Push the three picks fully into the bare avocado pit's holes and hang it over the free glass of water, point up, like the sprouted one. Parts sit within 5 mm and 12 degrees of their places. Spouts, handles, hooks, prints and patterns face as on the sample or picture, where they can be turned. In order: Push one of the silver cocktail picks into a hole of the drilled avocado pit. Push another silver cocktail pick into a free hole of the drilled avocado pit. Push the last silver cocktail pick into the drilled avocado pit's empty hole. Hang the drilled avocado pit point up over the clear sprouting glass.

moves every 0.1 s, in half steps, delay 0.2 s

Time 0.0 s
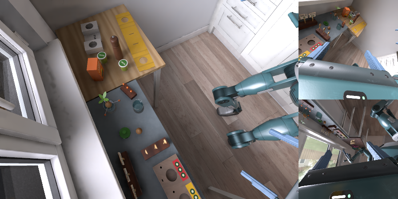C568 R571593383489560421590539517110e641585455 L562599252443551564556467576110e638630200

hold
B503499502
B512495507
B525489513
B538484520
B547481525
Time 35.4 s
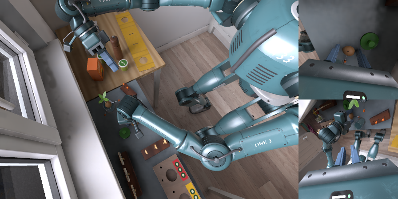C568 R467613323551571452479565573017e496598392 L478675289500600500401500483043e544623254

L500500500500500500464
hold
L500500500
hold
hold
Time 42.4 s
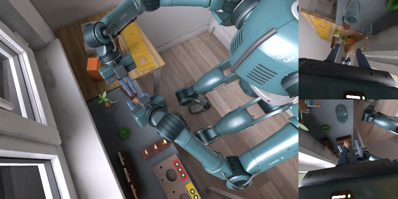C568 R481626305538580453586488549007e496599394 L482634303449559563422500437052e566643239

R501500498505508496500
R500500500
hold
hold
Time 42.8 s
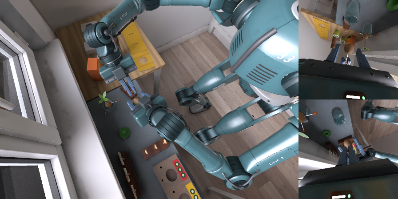C568 R481626305537581454589483542007e496599394 L482634303449559563422500437052e566643239

L500500500500500500460
R501500503 L500500500500500500460
L500500500500500500460
L500500500500500500461
hold
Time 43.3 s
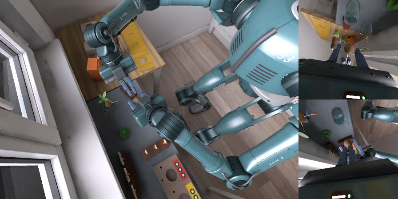C568 R481626305537581454589483542007e496599394 L482634303449559563422500437035e566643239

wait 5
R503500499
hold
hold
hold
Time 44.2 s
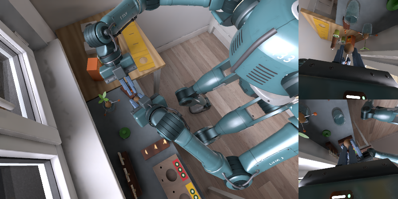C568 R481626305537581454589483542007e496599394 L482634303449559563422500437027e566643239

R500500500500500500521
hold
R500500500
hold
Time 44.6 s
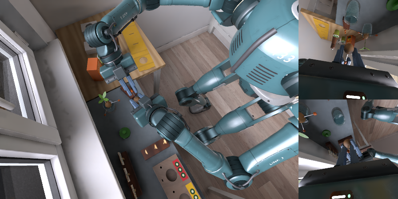C568 R481626305537581454589483542021e496599394 L482634303449559563422500437027e566643239

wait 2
R499496502
R497490505
R491480511500498500500
R484470518501498503500
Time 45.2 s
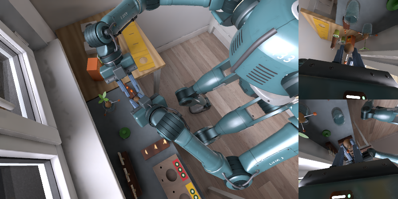C568 R481625306537581454589483542028e496598394 L482634303449559563422500437027e566643239

R480472523501490510500
R481484526502480518500
R485502526503468528500 L500500500496506507500
R489516524502456537500 L502502501487516516500
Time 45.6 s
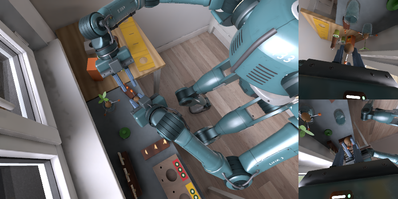C568 R478620310535583456588487547028e496595395 L482634303449559563422500437027e566643239

R490526522502452542500 L502502501475530527500
R489526521503452543500 L502504504465542539500
R489526521503452543500 L502506504459550548500
R490526520503452543500 L503506502460552550500
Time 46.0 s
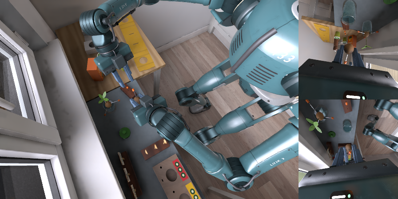C568 R475624315523592467570508571028e497594397 L482635303450560563415481451027e566641237

R489526521503452543500e506496528 L503506502458552549500e500492488
R487524520503450543500 L502506501457552551500e496484483
R488524518502450544500 L502506501456552553500
R489524517502450544500 L503508499457552551500
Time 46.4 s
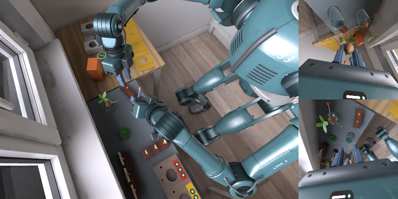C568 R473629319503597474535523591028e498593402 L483636304452561563419441496027e565638233

R489522517503452543500 L503508499457552551500
R487522516503452543500 L501508498457554551500
R489522514503452543500 L501506498458552549500
R490522515502452542500 L500508500459548548500
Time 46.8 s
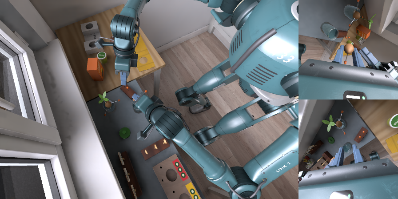C568 R470634323480594473492526596028e500595410 L483638304452563562454422543027e565634230

R490520515502452542500 L498506499467540540500
R490522515503452543500 L498504499475530527500
R492526512503456540500 L501502498486518515500
R493536510503462533500
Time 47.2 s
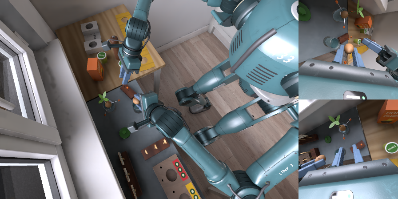C568 R468638326462586465453515587028e505598419 L483639303452564560497430572027e565631227

R496546507502474523500 L500500500
R498556503500486512500
R502554501
R502540501 L500500500499500502500
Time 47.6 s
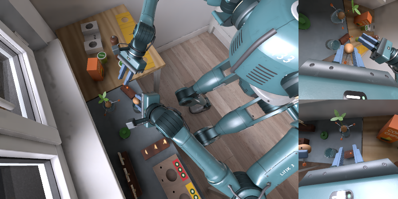C568 R466647327454577456431500573028e508603425 L483639303452565560504434575027e565630227

R500524500
hold
R500502500500500500500
hold
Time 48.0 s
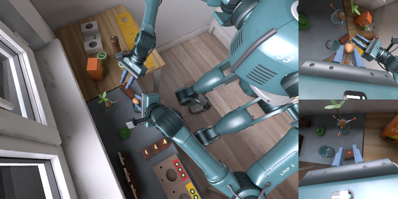C568 R466654328454577455431500572028e509605425 L483639303452564559504434575027e565631227

hold
R501512498500500500490
R501526498
R502536497
R502538497
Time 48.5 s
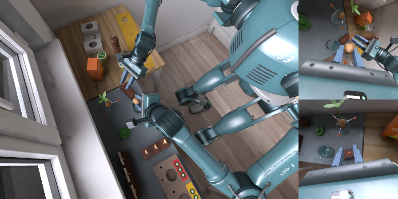C568 R467656327454577455431500572021e509607424 L483639303452564559504434575027e565631227

R501534498e499508494
R500524500
R500512500
hold
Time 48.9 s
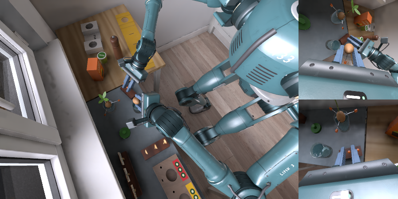C568 R467663327454577455431500572018e509609423 L483639303452564559504434575027e565630227

hold
R500500500
R500500500500500500482
hold
hold
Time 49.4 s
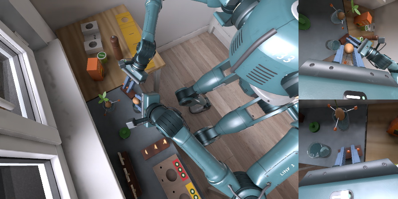C568 R467664327454577455431500572018e509609423 L483639303452565559504434575027e565630227

hold
hold
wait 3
R500490500
R500476500
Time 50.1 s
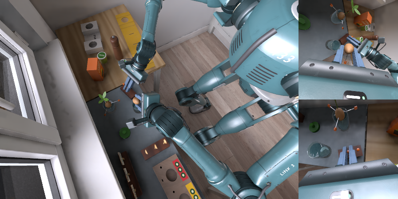C568 R467664327454577455431500572007e509609423 L483639303452565559504434575027e565630227

R499454497497500498500
R500434493493500493500
R503412485482500484500
R505398474470500476500
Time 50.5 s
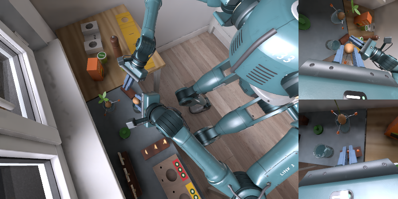C568 R467655326455576453431504572007e509605424 L483639303452564559504434575027e565630227

R508394465460502467500
R512394455453502462500
R514406452453500462500
R517424452458500466500
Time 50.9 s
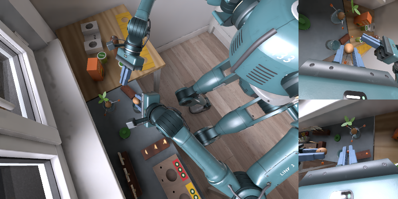C568 R469633319472569434436538567007e509600426 L483639303452564559504434575027e565630227

R522456455470500476500
R523486460483500486500
R520504473491500492500
R514510483e496498495
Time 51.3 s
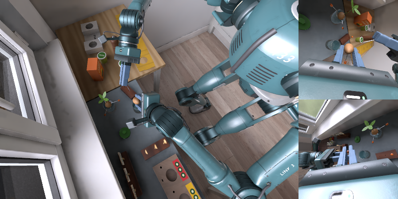C568 R473623310483556419445563555007e508602424 L483639303452565559504434575027e565630227

R507506493500500500500e498496499
Re501498503
hold
hold
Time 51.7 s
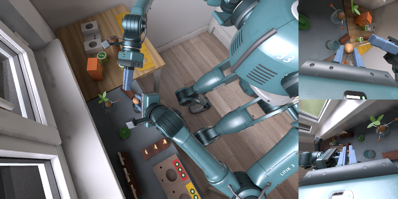C568 R475624308484555418446564554007e507602423 L483639303452564559504434575027e565630227

R501504498
R505508496
R506508494
R505506496
hold
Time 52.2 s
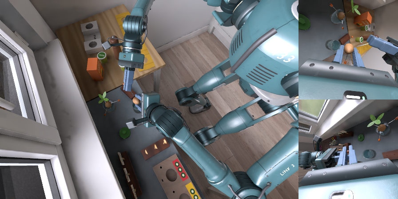C568 R476625307484556418446564554007e507602423 L483639303452565559504434575027e565630227

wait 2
R501502498
R502504497
R503506495
R503508495
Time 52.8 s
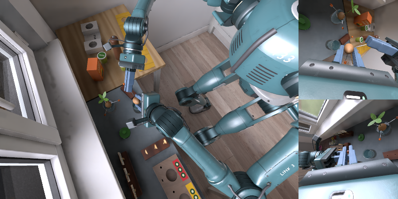C568 R476626307484556418446564554007e507602423 L483639303452565559504434575027e565630227

R505510496
R508514495
R509516494 L499496502502500501500
R509518494
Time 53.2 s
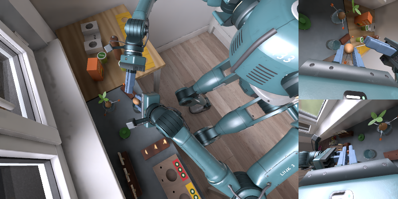C568 R476627306483555418446564554007e507603422 L484640303452565559504434575027e565630227

R509516494
R508514495
hold
hold
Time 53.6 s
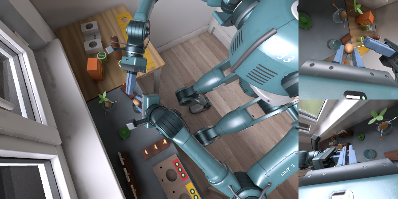C568 R477628306483555418446564554007e507603422 L484641303453566559503434575027e565631227

R504506498
R500500500
R497494501
R496492502
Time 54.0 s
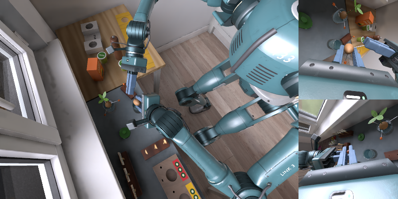C568 R477628306483555418446564554007e507603422 L484640303453565559503434575027e565631227

hold
hold
hold
R498500499500500500514
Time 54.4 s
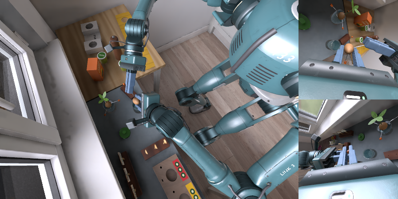C568 R477627306484556418446564554007e507603422 L483639303452564559504434575027e565630227

hold
R500500500 L500500500
hold
hold
hold
